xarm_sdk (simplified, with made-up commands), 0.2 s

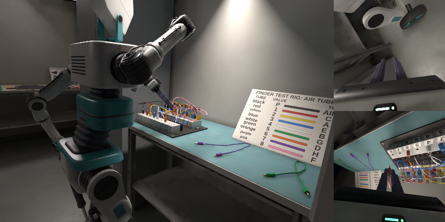R 377 -72 1012, 57 -40 -71, 53 85 -5, 12. L 63 371 513, 49 -19 -85, -77 36 -52, 30. Base. Camera -325 -834 1207, 65 73 -21, 75 -65 5
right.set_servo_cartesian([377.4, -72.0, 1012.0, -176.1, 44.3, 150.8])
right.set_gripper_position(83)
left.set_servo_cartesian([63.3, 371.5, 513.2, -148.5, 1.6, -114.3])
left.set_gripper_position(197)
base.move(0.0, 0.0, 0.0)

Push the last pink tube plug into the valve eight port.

right.set_servo_cartesian([372.4, -74.2, 973.2, -179.5, 42.9, 147.4])
right.set_gripper_position(3)
left.set_servo_cartesian([63.4, 371.6, 513.0, -148.5, 1.6, -114.3])
